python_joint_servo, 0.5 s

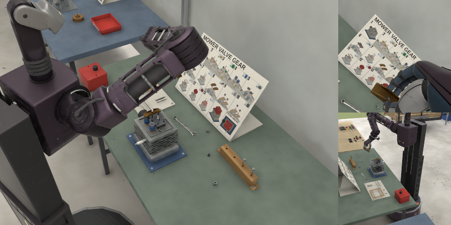R joints 130 30 -130 118 74 -64 104, 501 -101 321, 0 0 -100, 97 -26 0, 15, tips 13 25 104, 20 52 105, 5 53 105, -8 36 47, -18 35 43. Torso joints 735. Base. Camera -278 -717 1080, 55 45 -70, 64 -77 1
arm.servo_j([2.270, 0.525, -2.262, 2.055, 1.290, -1.124, 1.809])
arm.gripper.move(0.015)
arm.move_thumb(0.013, 0.025, 0.104)
arm.move_index(0.020, 0.052, 0.105)
arm.move_middle(0.005, 0.053, 0.105)
arm.move_ring(-0.008, 0.036, 0.047)
arm.move_little(-0.018, 0.035, 0.043)
torso.move(0.735)
base.move(0.000, 0.000, 0.000)

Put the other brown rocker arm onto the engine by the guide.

arm.servo_j([2.269, 0.522, -2.260, 2.054, 1.292, -1.125, 1.811])
arm.gripper.move(0.000)
arm.move_thumb(0.014, 0.037, 0.100)
arm.move_index(0.019, 0.045, 0.103)
arm.move_middle(0.005, 0.047, 0.103)
arm.move_ring(-0.009, 0.035, 0.047)
base.move(0.000, -0.120, 0.121)
